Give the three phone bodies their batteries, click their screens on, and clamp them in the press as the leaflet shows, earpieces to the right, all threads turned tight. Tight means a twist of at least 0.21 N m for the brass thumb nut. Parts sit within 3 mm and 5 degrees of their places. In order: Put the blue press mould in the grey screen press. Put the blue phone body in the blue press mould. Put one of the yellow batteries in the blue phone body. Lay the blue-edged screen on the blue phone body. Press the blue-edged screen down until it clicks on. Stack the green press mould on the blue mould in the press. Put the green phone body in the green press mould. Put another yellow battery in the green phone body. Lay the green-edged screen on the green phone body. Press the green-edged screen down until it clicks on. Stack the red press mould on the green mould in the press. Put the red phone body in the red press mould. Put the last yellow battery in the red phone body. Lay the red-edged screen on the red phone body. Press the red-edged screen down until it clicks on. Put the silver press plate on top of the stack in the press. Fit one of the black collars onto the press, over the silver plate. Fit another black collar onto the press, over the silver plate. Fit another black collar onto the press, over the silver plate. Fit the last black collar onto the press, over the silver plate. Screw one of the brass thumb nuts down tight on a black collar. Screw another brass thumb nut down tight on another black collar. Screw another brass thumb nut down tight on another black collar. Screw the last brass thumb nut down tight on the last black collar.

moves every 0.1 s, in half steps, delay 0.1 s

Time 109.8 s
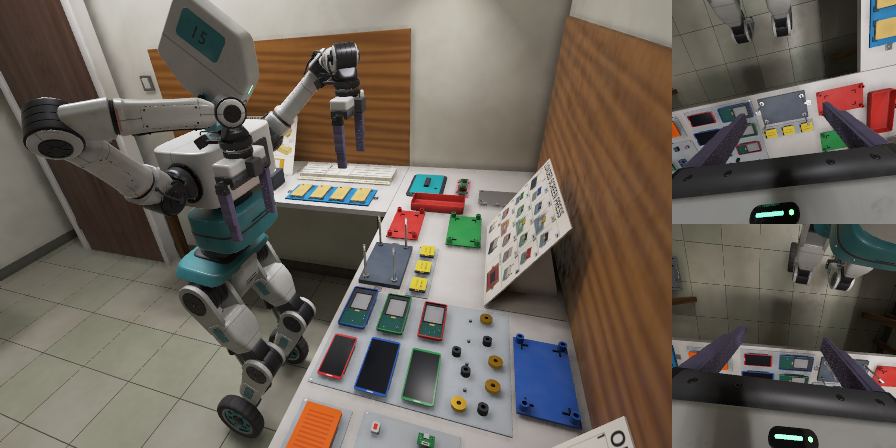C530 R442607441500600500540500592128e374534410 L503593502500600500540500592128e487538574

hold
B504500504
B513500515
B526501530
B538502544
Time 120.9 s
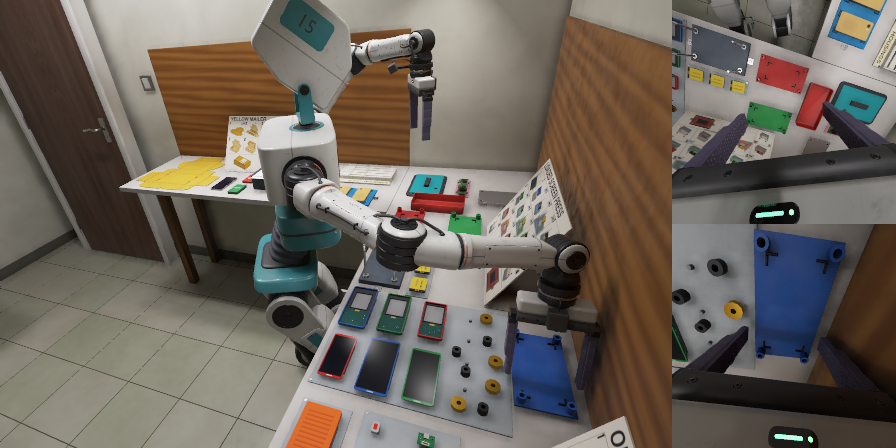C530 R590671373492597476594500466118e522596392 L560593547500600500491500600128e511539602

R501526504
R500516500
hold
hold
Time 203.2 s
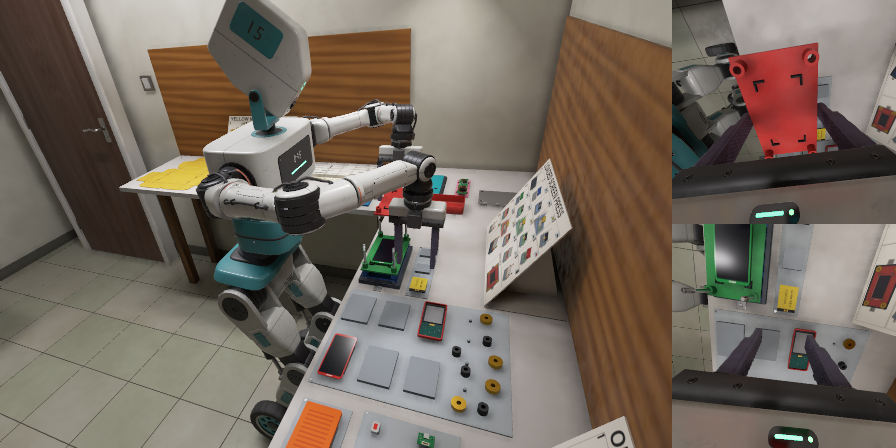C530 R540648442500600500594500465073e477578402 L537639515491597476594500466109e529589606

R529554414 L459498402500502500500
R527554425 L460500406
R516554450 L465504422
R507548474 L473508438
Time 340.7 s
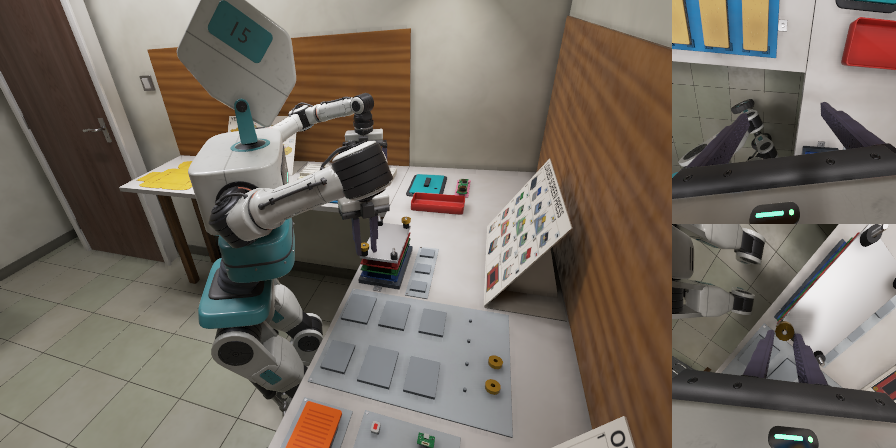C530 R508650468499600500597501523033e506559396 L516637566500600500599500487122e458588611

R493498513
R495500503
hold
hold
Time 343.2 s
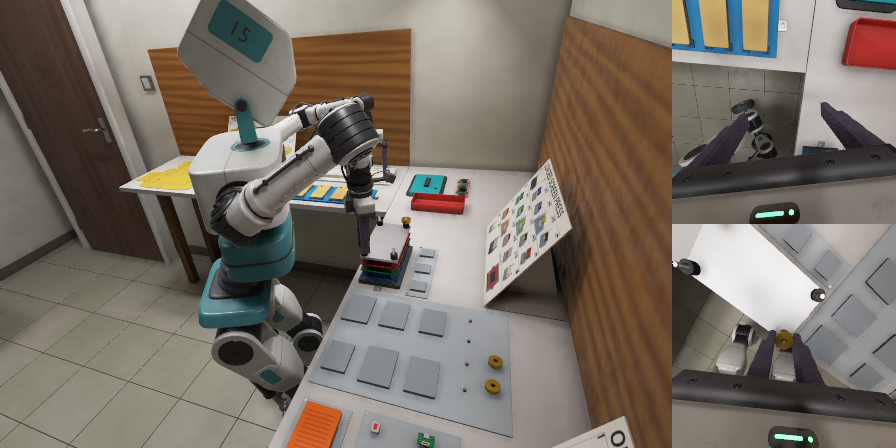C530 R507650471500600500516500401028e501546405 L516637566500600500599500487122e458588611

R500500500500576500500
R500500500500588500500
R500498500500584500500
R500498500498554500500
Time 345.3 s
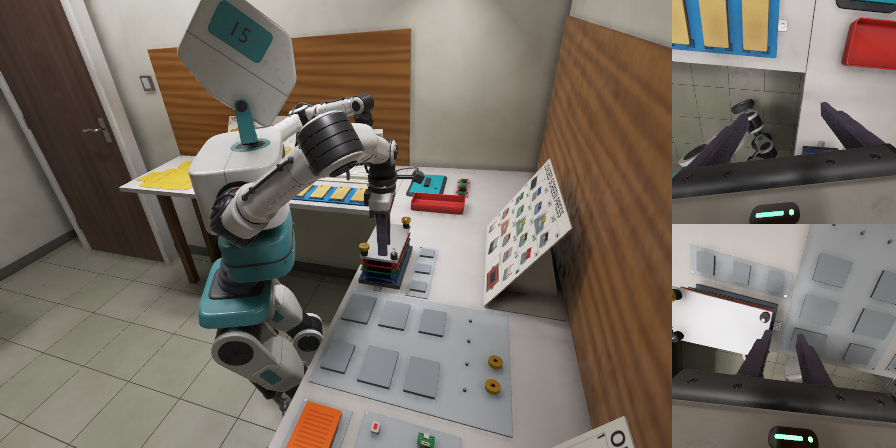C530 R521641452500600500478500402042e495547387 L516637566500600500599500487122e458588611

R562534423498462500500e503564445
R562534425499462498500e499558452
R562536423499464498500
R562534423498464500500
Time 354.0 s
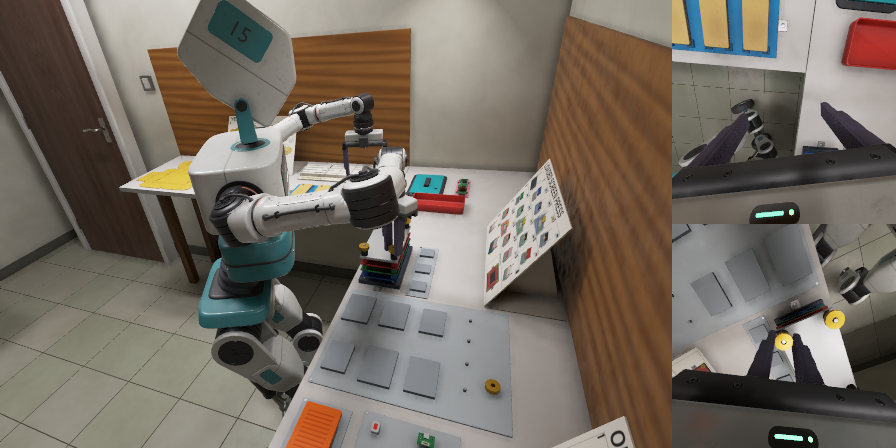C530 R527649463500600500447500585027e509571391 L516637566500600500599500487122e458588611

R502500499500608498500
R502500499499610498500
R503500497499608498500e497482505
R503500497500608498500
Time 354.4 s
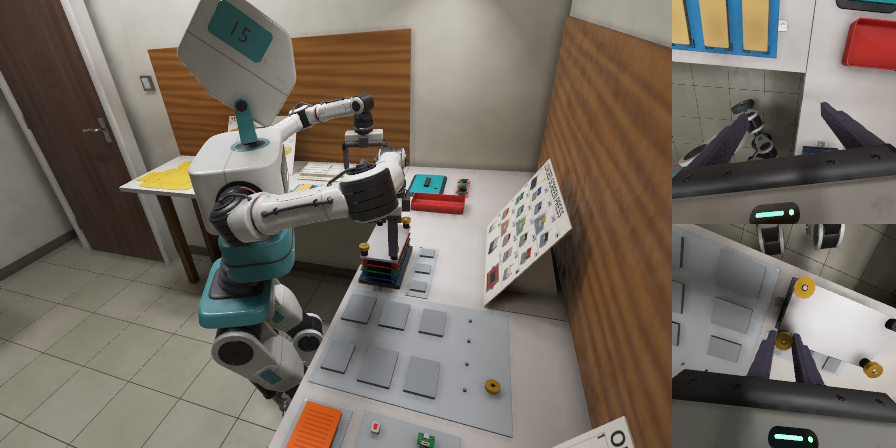C530 R527649463500600500525500597027e508568391 L516637566500600500599500487122e458588611

R503500497498608500500e494478507
R503500497498610500500
R501500494499610498500
R501500494499608498500
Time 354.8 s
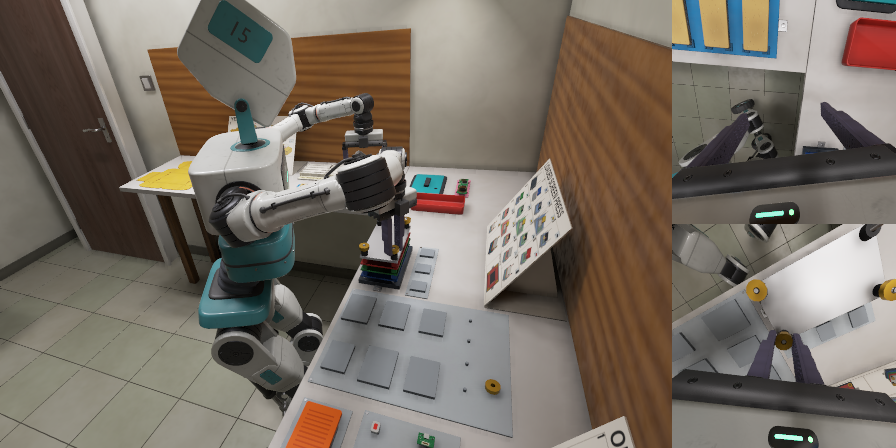C530 R527649463500600500588500548027e507564393 L516637566500600500599500487122e458588611

R501500494498600500510e494478507
R499500494498564500506
R499500494
hold
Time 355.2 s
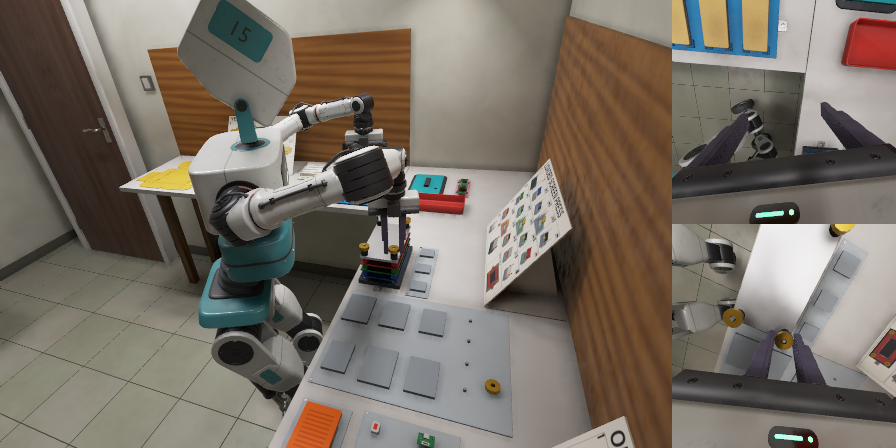C530 R527649463500600499600500492037e506561394 L516637566500600500599500487122e458588611

R500500500500500500500
hold
R501500504
R506500516
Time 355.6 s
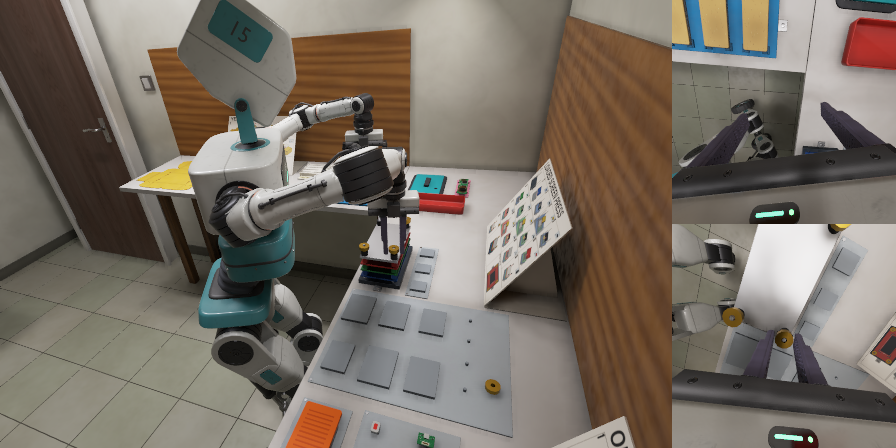C530 R527649463500600499600500492033e506561394 L516637566500600500599500487122e458588611

R511500530
R502500523
R492500508
R485500484
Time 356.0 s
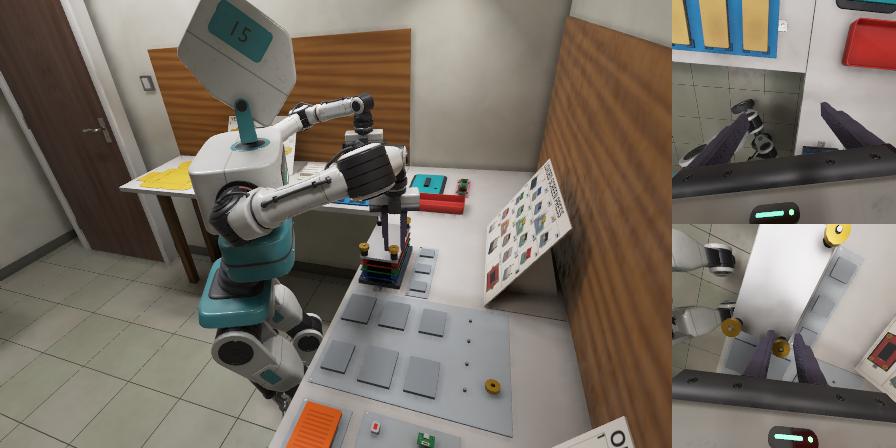C530 R528649467500600499600500492033e508561398 L516637566500600500599500487122e458588611

R487500468
R489500460
R491500461
R498500473
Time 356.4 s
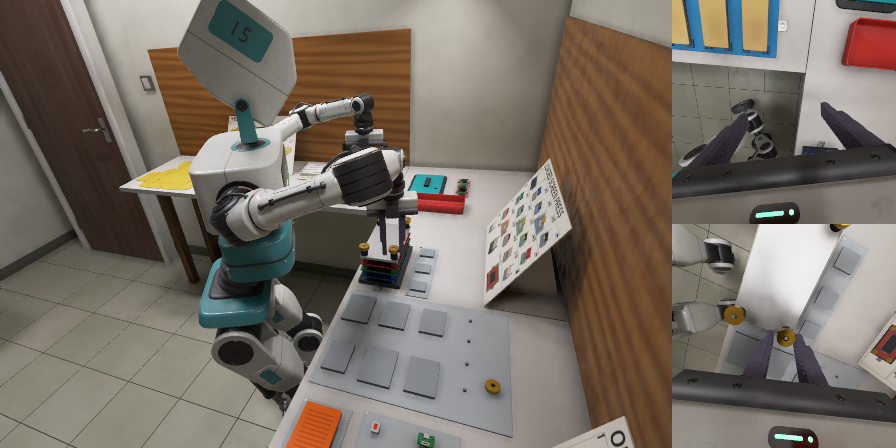C530 R526649461501600500600499492034e506561392 L516637566500600500599500487122e458588611

R506500491
R515502514
R513502530
R509500539e513494540
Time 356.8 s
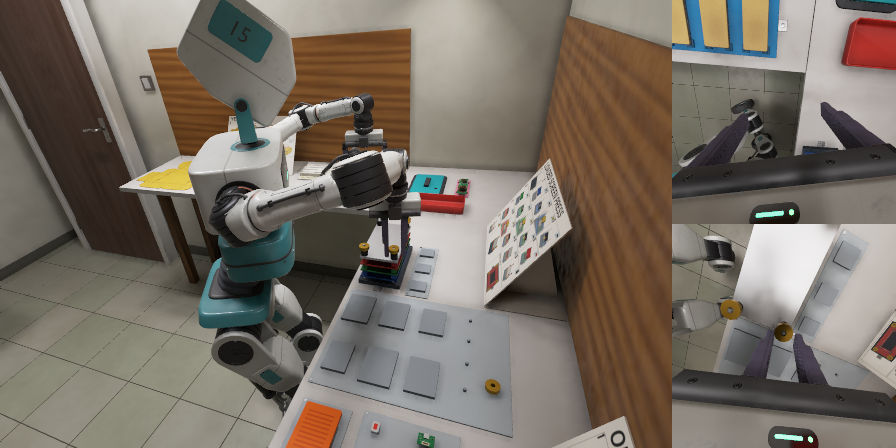C530 R527649460500600499600500492033e506562391 L516637566500600500599500487122e458588611

R509500539
R502500527
R492500508
R487500486
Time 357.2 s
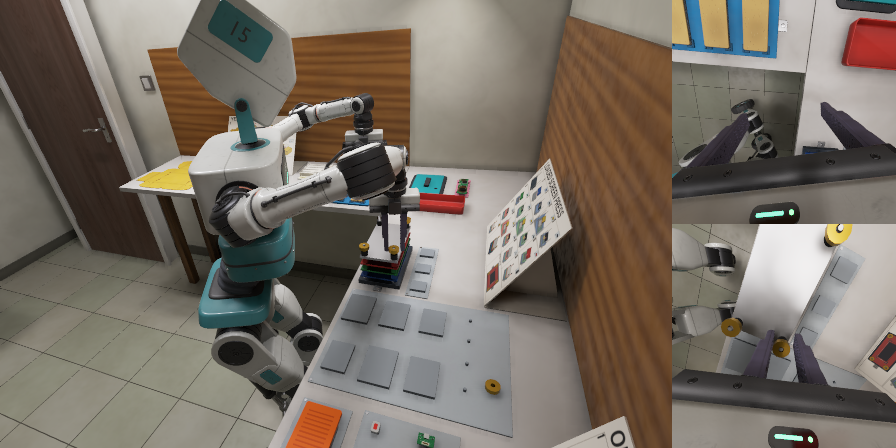C530 R528649467500600499600500492033e508561398 L516637566500600500599500487122e458588611

R487498470
R489500460
R489500460
R498500473
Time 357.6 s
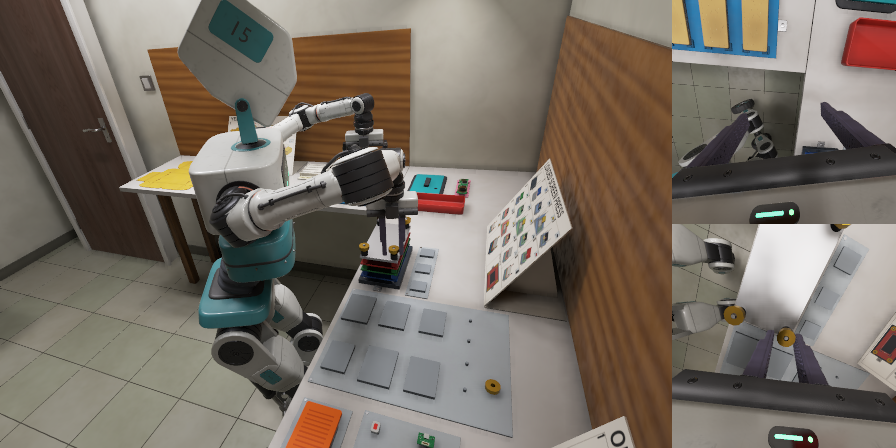C530 R526649461501600500600499492034e506561392 L516637566500600500599500487122e458588611

R508500492
R515500514
R513502532
R509502539
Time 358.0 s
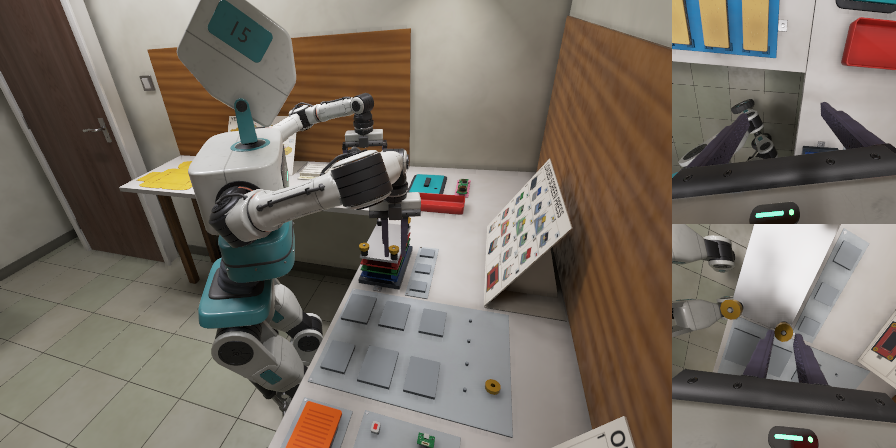C530 R528649460500600499600500492033e505561391 L516637566500600500599500487122e458588611

R507500539
R502500525
R494500509
R485500486e491490485
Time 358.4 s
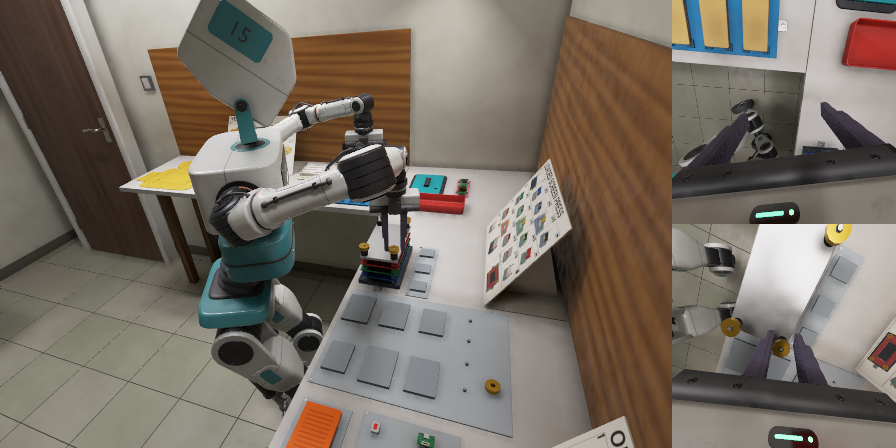C530 R528649467500600499600500492033e508562398 L516637566500600500599500487122e458588611

R485498469
R489500460
R491500461
R498500473
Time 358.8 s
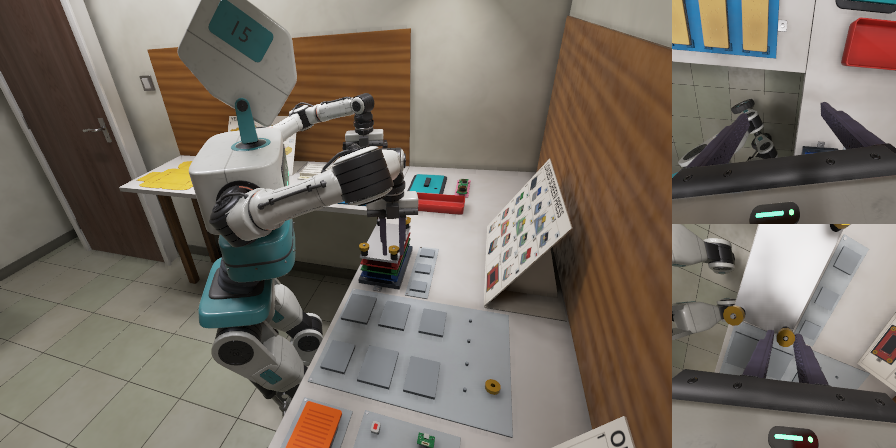C530 R526649461501600500600499492033e506560393 L516637566500600500599500487122e458587611

R508500492
R515502514
R513502532
R511500540
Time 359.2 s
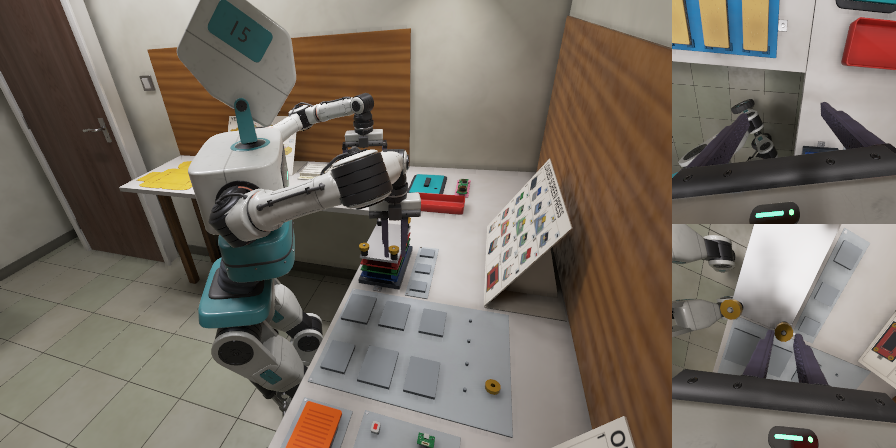C530 R527650460500600499600500492033e505561391 L516637566500600500599500487122e458587611

R507500539
R502500527
R494500509
R487500486
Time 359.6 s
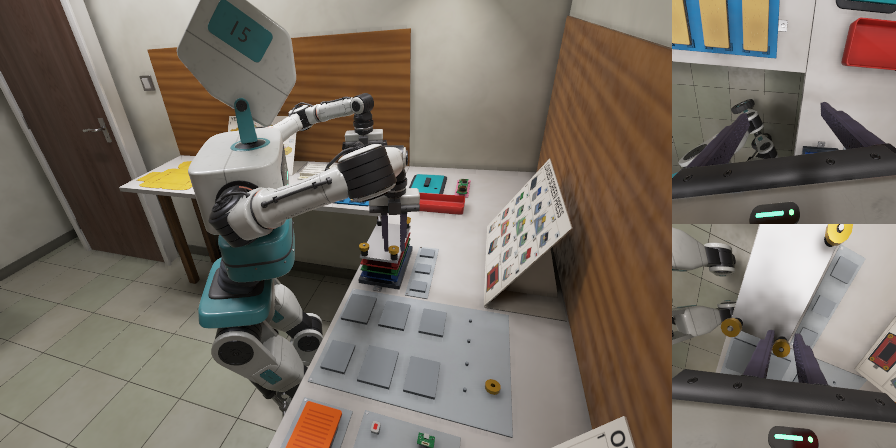C530 R528650467500600499600500492033e508561398 L516637566500600500599500487122e458587611

R487498470
R489498460
R491500461e483494467
R498500475
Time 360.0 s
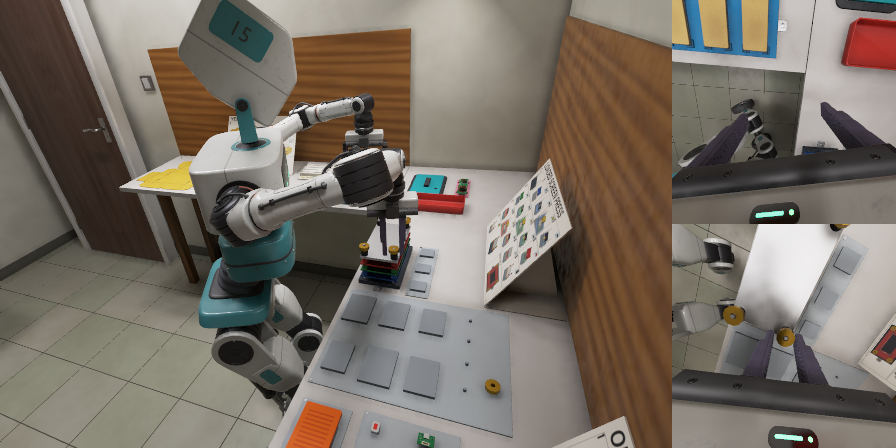C530 R526649461501600500600499492033e506561392 L516637566500600500599500487122e458587611

R508500492
R515502514
R513502530
R511500540
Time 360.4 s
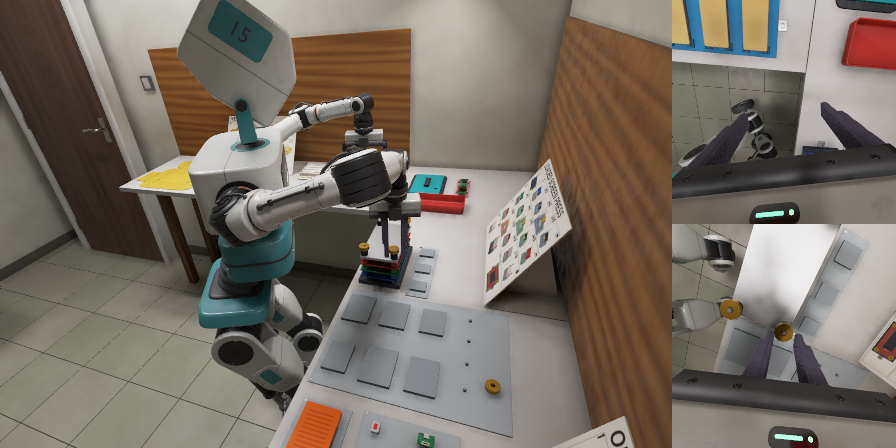C530 R527650460500600499600500492033e505561391 L516637566500600500599500487122e458588611

R509500539
R502500527
R492500508
R485500486
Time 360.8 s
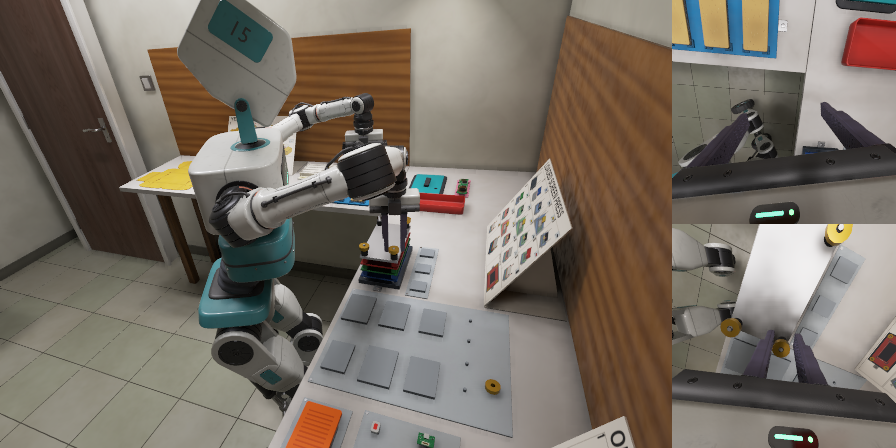C530 R528650467500600499600500492033e508561398 L516637566500600500599500487122e458588611

R487498468
R489500460
R491500461
R498500473
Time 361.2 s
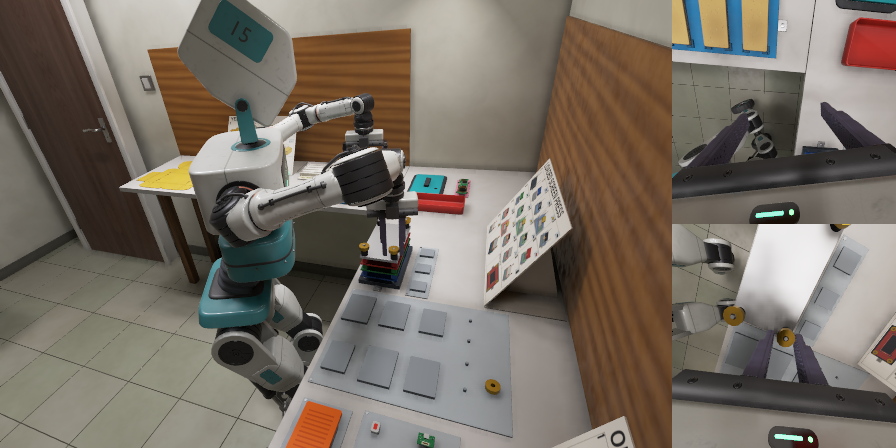C530 R526650461501600500600499492034e506561393 L516637566500600500599500487122e458588611

R506500491
R513500514
R513502530
R509502539
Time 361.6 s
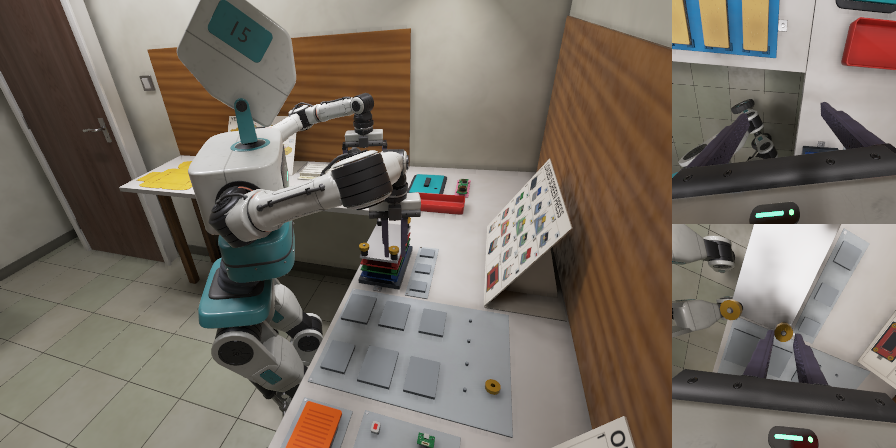C530 R527650461500600499600500492034e506562391 L516637566500600500599500487122e458588611

R509500539
R500500525
R494500509e497490505
R487500486
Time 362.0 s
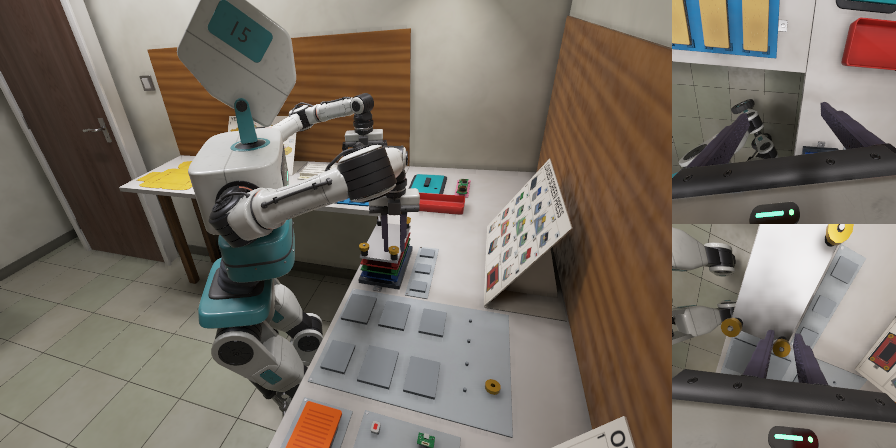C530 R528650467500600499600500492033e508562398 L516637566500600500599500487122e458588611

R486498472
R491500477
hold
hold
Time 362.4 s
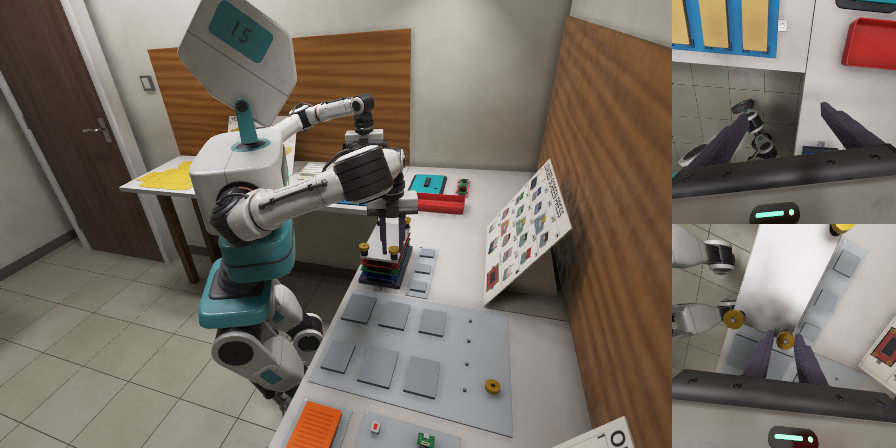C530 R527650463501600500600499492034e506560394 L516637566500600500599500487122e458588611

hold
R490502481
R492502467
R499502471
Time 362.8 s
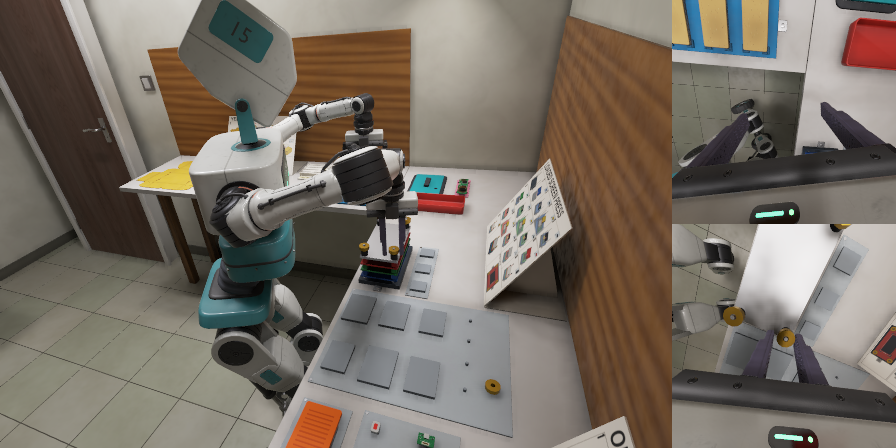C530 R526650461501600500600499492034e506561393 L516637566500600500599500487122e458588611

R507500489
R515500514
R513500532
R509500539
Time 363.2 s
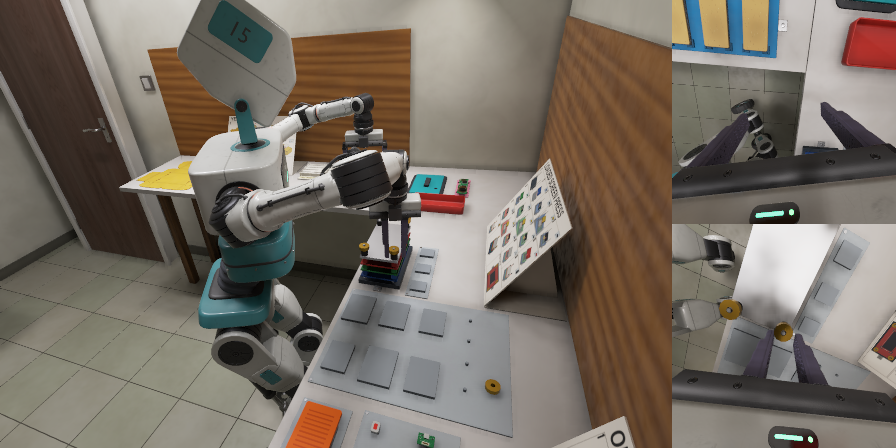C530 R528650460500600499600500492033e505561391 L516637566500600500599500487122e458588611

R509500539
R502500527
R492500508
R485500486
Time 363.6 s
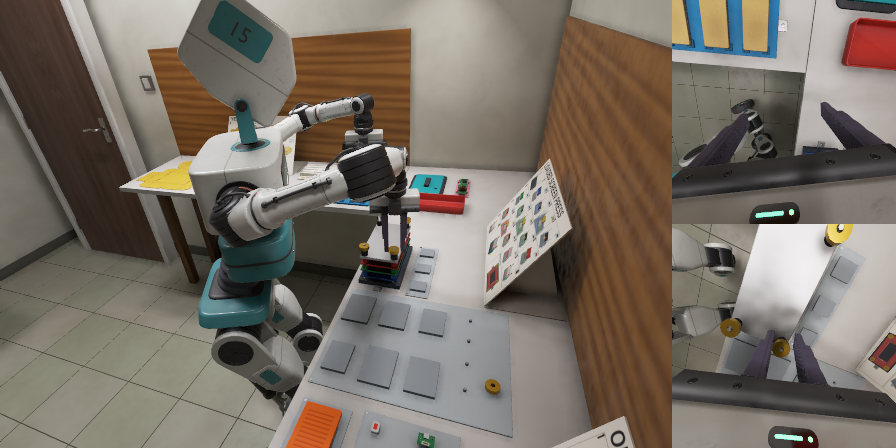C530 R528650467500600499600500492033e508562398 L516637566500600500599500487122e458588611

R487498468
R489500460
R491500461e485494468
R498500473
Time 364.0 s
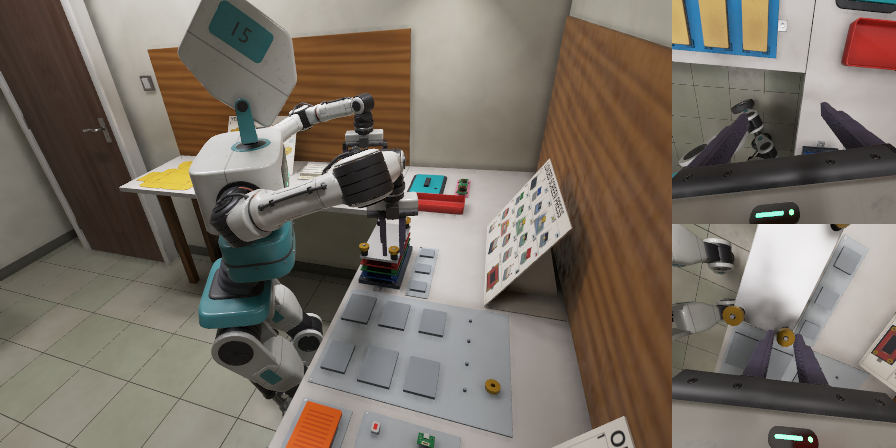C530 R527650462501600500600499492034e506561392 L516637566500600500599500487122e458588611

R508500492
R515500514
R513500532
R511500540
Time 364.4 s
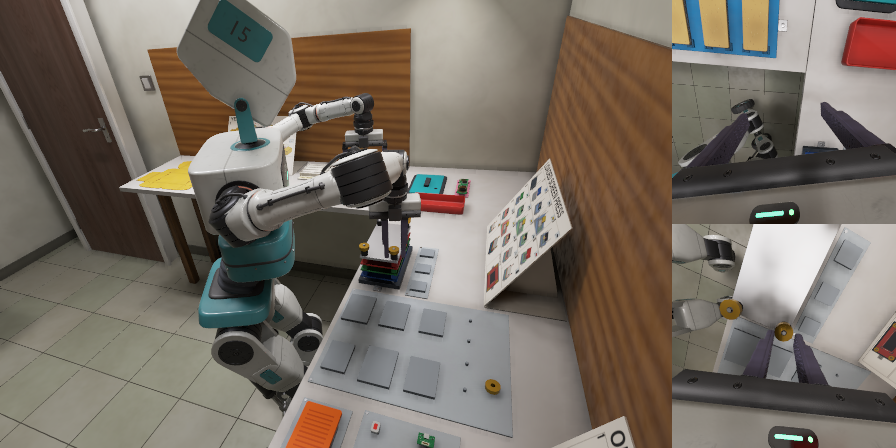C530 R527650459500600499600500492033e506561391 L516637566500600500599500487122e458587611

R509500539
R502500527
R492500508
R485500486
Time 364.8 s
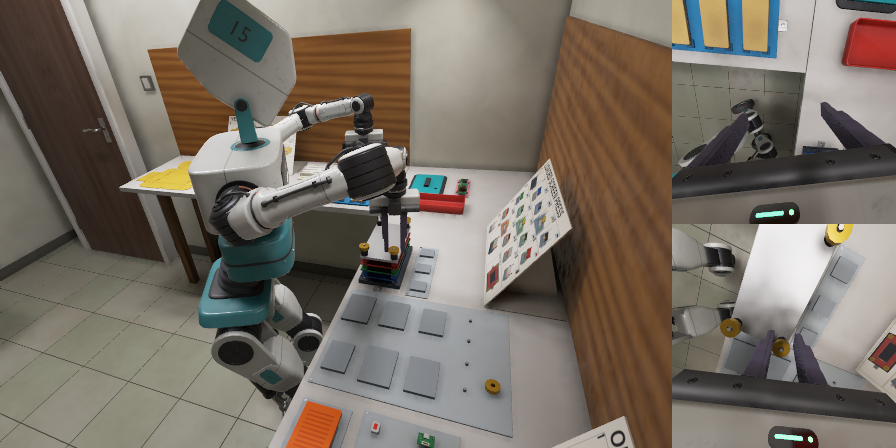C530 R528650467500600499600500492033e508561398 L516637566500600500599500487122e458587611

R487500470
R489500460
R489500460
R498502473
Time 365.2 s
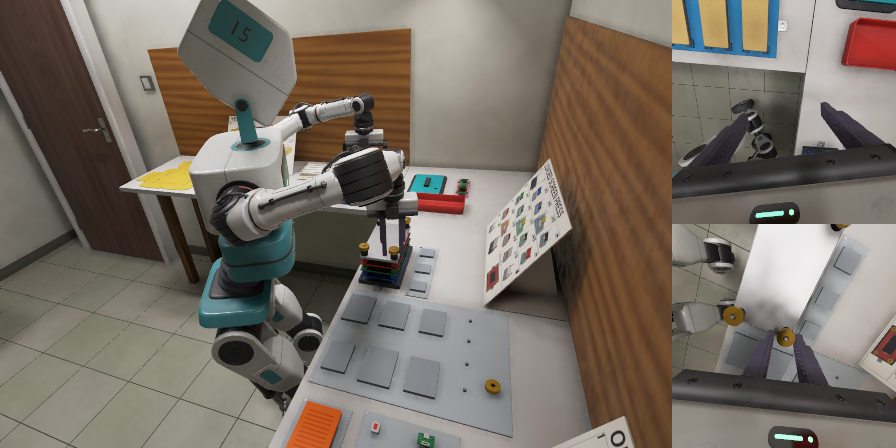C530 R526650462501600500600499492034e506561393 L516637566500600500599500487122e458587611

R507502489
R513500514
R513500532
R509500539e513494540
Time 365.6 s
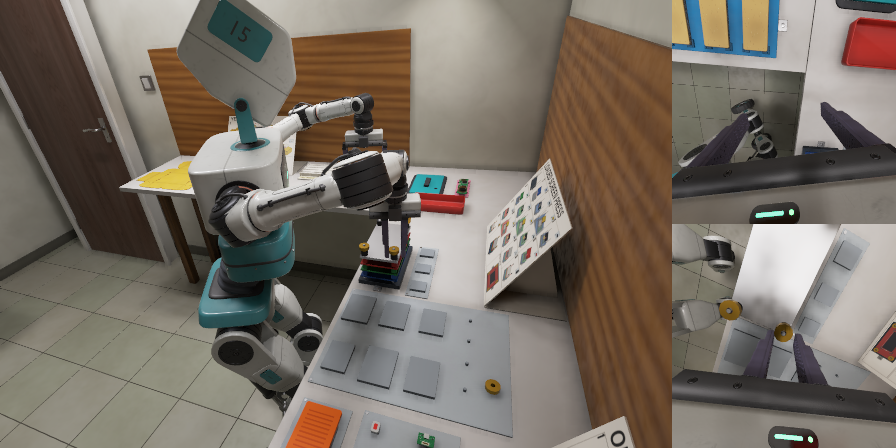C530 R528650461500600499600500492033e506562391 L516637566500600500599500487122e458587611

R509500539
R502500525
R492500506
R485500484
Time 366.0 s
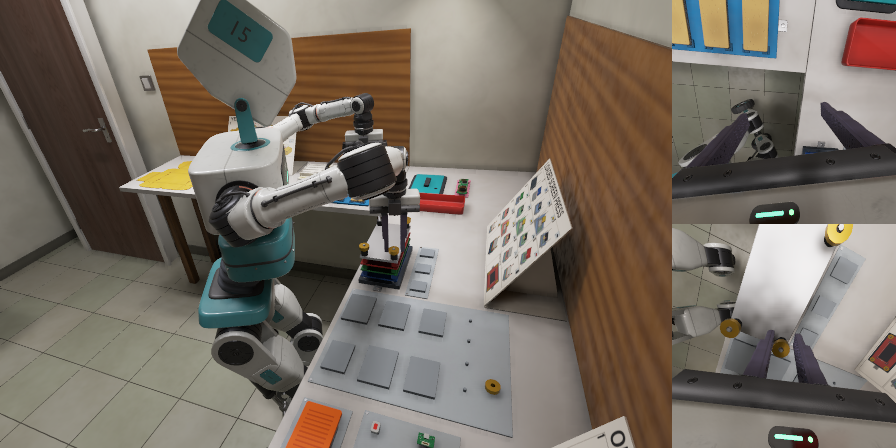C530 R528650467500600499600500492033e508561398 L516637566500600500599500487122e458587611

R487498470
R489500462
R491500461
R499502471
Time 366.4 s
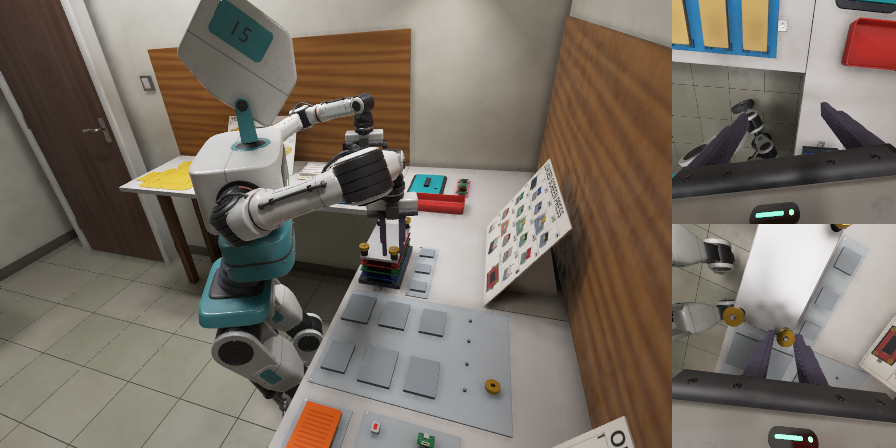C530 R526650461501600500600499492034e506561393 L516637566500600500599500487122e458587611

R507502489
R513500514
R513500532
R509500539
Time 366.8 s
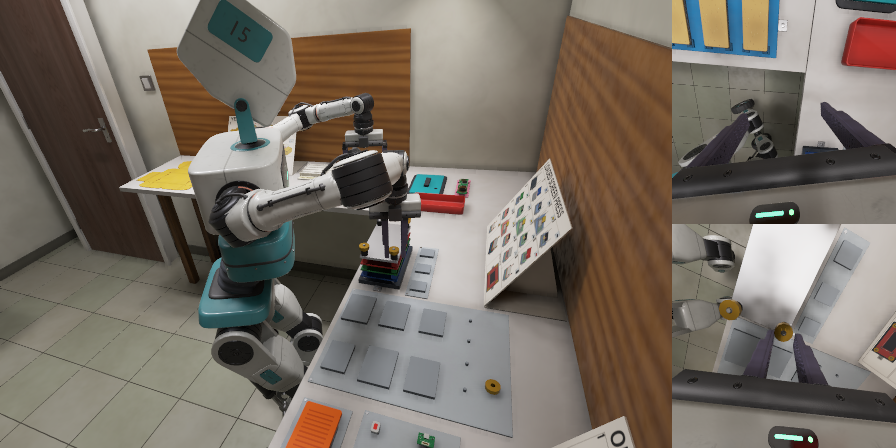C530 R528650460500600499600500492033e506562391 L516637566500600500599500487122e458587611

R509500539
R502500525
R492500508
R485500486
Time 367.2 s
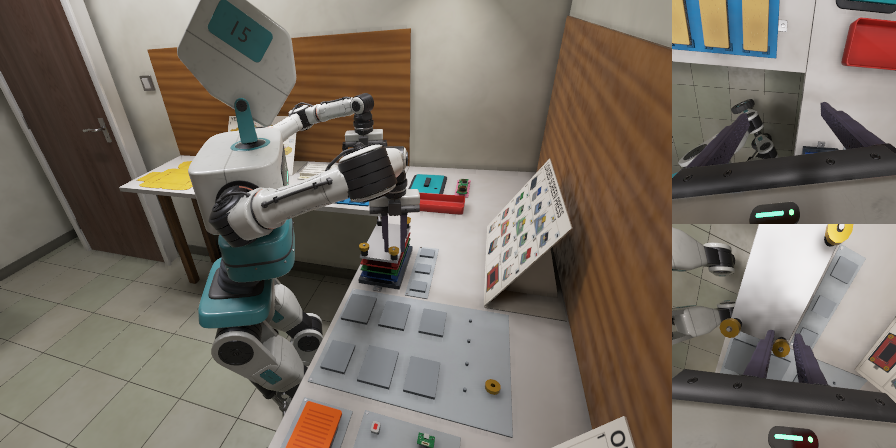C530 R528650467500600499600500492033e508562398 L516637566500600500599500487122e458587611

R487500470e484490471
R489500460
R492500459
R497500470
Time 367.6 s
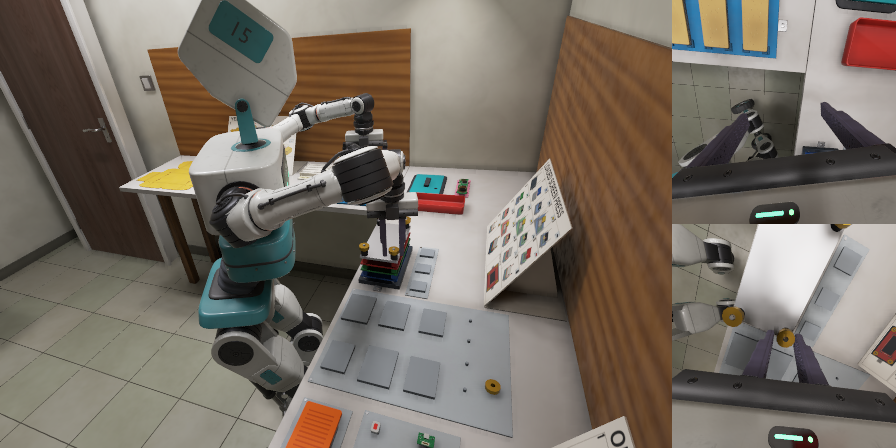C530 R526650461501600500600499492034e506560393 L516637566500600500599500487122e458588611

R505500489
R515500514
R514500528
R502500523
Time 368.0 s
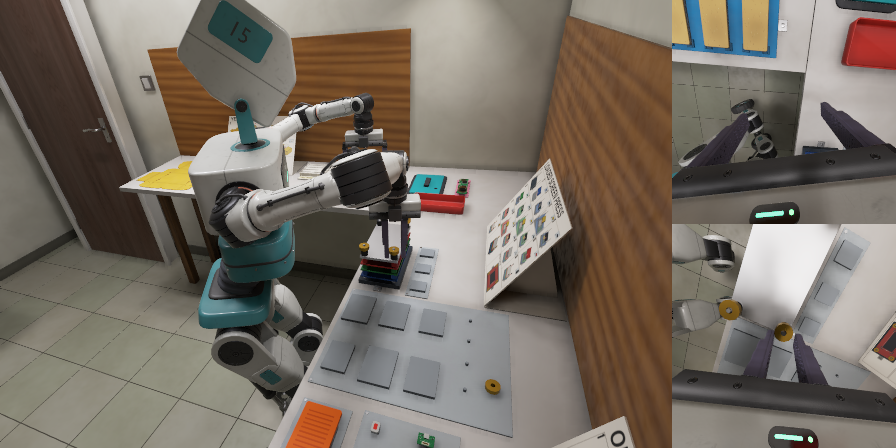C530 R527650460500600499600500492034e505561392 L516637566500600500599500487122e458588611

R499500514500500498480
R497500505
hold
hold
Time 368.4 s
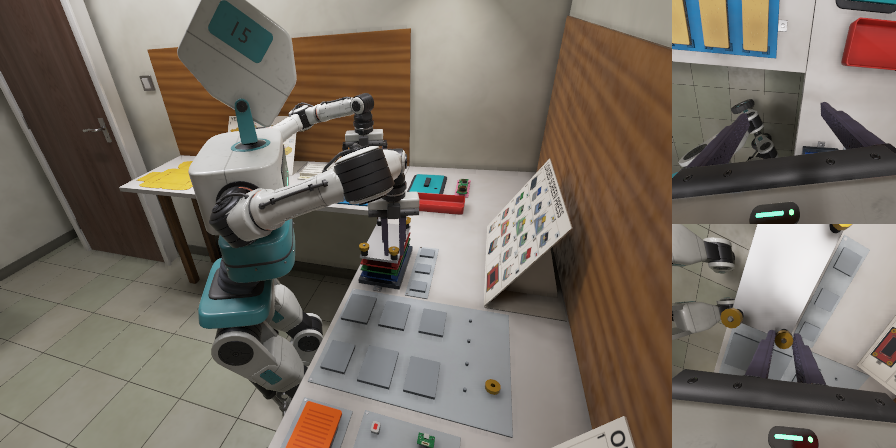C530 R527650463500600499600500492030e507561395 L516637566500600500599500487122e458588611

hold
hold
R500500500500538498500
R500500500500574498500
R500500500500588498500e494480507
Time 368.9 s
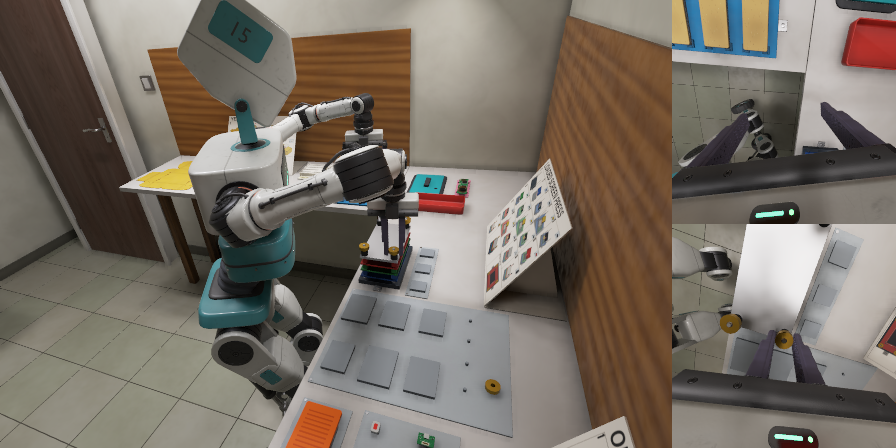C530 R527650463500600499598500482028e506561395 L516637566500600500599500487122e458588611

R500500498500590498500
R500500498500590500500
R500500498500588500500e491478510
R502498500500588498500
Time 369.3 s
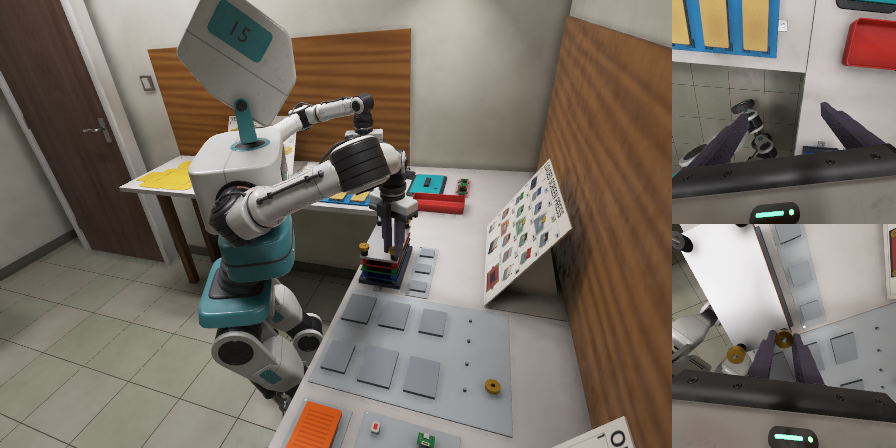C530 R527650463499600499560500420027e505557396 L516637566500600500599500487122e458588611

R502498499499590498500
R502500499499590498500
R502500499500584500500
R501500496500554500500
